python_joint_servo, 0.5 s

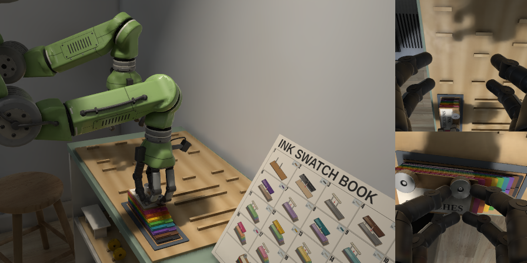R joints 1 -39 64 73 133 129 -146, 365 -204 812, -8 -1 -100, 15 -99 0, 19, tips 18 -18 146, 18 18 146, -18 8 143, -18 -9 144. L joints -23 -30 67 76 117 151 -39, 396 64 903, 0 0 -100, 100 0 0, 69, tips 18 42 147, 18 -42 147, -18 -42 147, -18 42 147. Torso joints 735. Base. Camera -11 -1059 1368, 46 80 -38, 88 -48 5
right.servo_j([0.010, -0.686, 1.122, 1.282, 2.314, 2.257, -2.544])
right.gripper.move(0.019)
right.move_thumb(0.018, -0.018, 0.146)
right.move_index(0.018, 0.018, 0.146)
right.move_middle(-0.018, 0.008, 0.143)
right.move_ring(-0.018, -0.009, 0.144)
left.servo_j([-0.401, -0.516, 1.174, 1.329, 2.051, 2.631, -0.687])
left.gripper.move(0.069)
left.move_thumb(0.018, 0.042, 0.147)
left.move_index(0.018, -0.042, 0.147)
left.move_middle(-0.018, -0.042, 0.147)
left.move_ring(-0.018, 0.042, 0.147)
torso.move(0.735)
base.move(0.000, 0.000, 0.000)

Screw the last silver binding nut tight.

right.servo_j([0.012, -0.582, 0.925, 1.440, 2.357, 2.313, -1.498])
right.gripper.move(0.003)
right.move_thumb(0.018, -0.006, 0.142)
right.move_index(0.018, 0.000, 0.139)
right.move_middle(-0.018, 0.001, 0.139)
right.move_ring(-0.018, -0.002, 0.140)
left.move_thumb(0.018, 0.043, 0.147)
left.move_middle(-0.018, -0.043, 0.147)
